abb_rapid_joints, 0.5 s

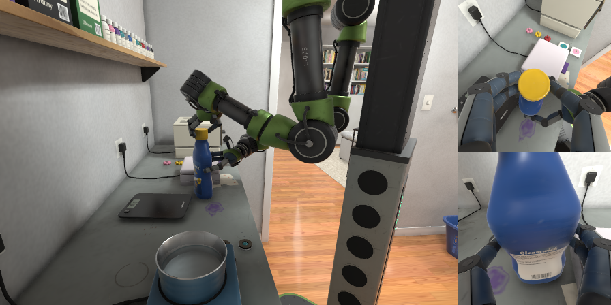R joints -27 -4 80 83 -70 -1, 439 151 1005, 52 81 -26, 84 -54 0, 101, tips 0 -57 145, 12 64 146, -12 59 147. L joints 14 -18 133 58 -100 56, 443 156 1140, 65 -26 -71, -38 -93 0, 41, tips 0 29 144, 12 -29 146, -12 -30 146. Torso joints 816. Camera -195 748 1315, 62 -73 -29, -76 -65 1
T_ROB_R: MoveAbsJ [-26.7,-3.9,80.0,82.9,-69.7,-1.3], vmax, fine, tool0;
T_ROB_R: g_MoveTo 100.6;
T_ROB_R: Set_thumb [0.0,-56.5,145.3];
T_ROB_R: Set_index [11.5,63.6,146.3];
T_ROB_R: Set_middle [-11.5,58.8,146.8];
T_ROB_L: MoveAbsJ [13.5,-17.7,132.8,57.9,-99.9,56.4], vmax, fine, tool0;
T_ROB_L: g_MoveTo 41.4;
T_ROB_L: Set_thumb [0.0,28.7,144.0];
T_ROB_L: Set_index [11.5,-29.1,146.5];
T_ROB_L: Set_middle [-11.5,-30.5,146.3];
Set_torso [815.9];

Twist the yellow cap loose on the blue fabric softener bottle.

T_ROB_R: MoveAbsJ [-26.6,-3.8,80.0,83.0,-69.7,-1.2], vmax, fine, tool0;
T_ROB_R: g_MoveTo 86.0;
T_ROB_R: Set_thumb [0.0,-26.4,143.9];
T_ROB_R: Set_index [11.5,38.2,147.9];
T_ROB_R: Set_middle [-11.5,33.6,147.0];
T_ROB_L: MoveAbsJ [-21.4,-25.8,138.3,2.5,-55.8,119.7], vmax, fine, tool0;
T_ROB_L: g_MoveTo 26.8;
T_ROB_L: Set_thumb [0.0,3.1,135.3];
T_ROB_L: Set_index [11.5,-7.2,139.6];
T_ROB_L: Set_middle [-11.5,-6.4,139.3];
